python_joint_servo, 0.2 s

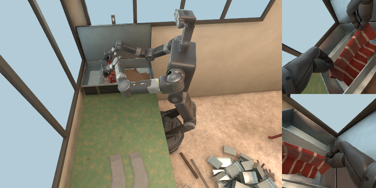R joints 46 16 -17 69 26 -65 -1, 667 -224 980, 14 3 -99, 97 19 14, 0, tips 16 40 125, 22 50 126, 7 50 126, -13 47 122, -27 49 110. L joints 71 8 -81 73 28 -71 70, 601 -38 980, 14 0 -99, -99 3 -14, 0, tips 20 -42 125, 22 -55 127, 8 -51 125, -13 -47 122, -27 -49 110. Torso joints 392. Base. Camera 74 890 1933, 14 -62 -77, -97 -22 0
right.servo_j([0.811, 0.279, -0.303, 1.206, 0.450, -1.143, -0.015])
right.gripper.move(0.000)
right.move_thumb(0.016, 0.040, 0.125)
right.move_index(0.022, 0.050, 0.126)
right.move_middle(0.007, 0.050, 0.126)
right.move_ring(-0.013, 0.047, 0.122)
right.move_little(-0.027, 0.049, 0.110)
left.servo_j([1.231, 0.131, -1.421, 1.279, 0.485, -1.234, 1.222])
left.gripper.move(0.000)
left.move_thumb(0.020, -0.042, 0.125)
left.move_index(0.022, -0.055, 0.127)
left.move_middle(0.008, -0.051, 0.125)
left.move_ring(-0.013, -0.047, 0.122)
left.move_little(-0.027, -0.049, 0.110)
torso.move(0.392)
base.move(0.000, 0.000, 0.000)

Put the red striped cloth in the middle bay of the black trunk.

right.servo_j([0.831, 0.252, -0.311, 1.112, 0.444, -1.067, -0.038])
right.move_thumb(0.021, 0.081, 0.102)
right.move_index(0.018, 0.027, 0.114)
right.move_middle(0.005, 0.038, 0.119)
right.move_ring(-0.013, 0.048, 0.122)
right.move_little(-0.028, 0.050, 0.110)
left.servo_j([1.213, 0.118, -1.425, 1.205, 0.470, -1.171, 1.204])
left.move_thumb(0.020, -0.083, 0.102)
left.move_index(0.018, -0.029, 0.114)
left.move_middle(0.005, -0.039, 0.119)
left.move_ring(-0.013, -0.048, 0.122)
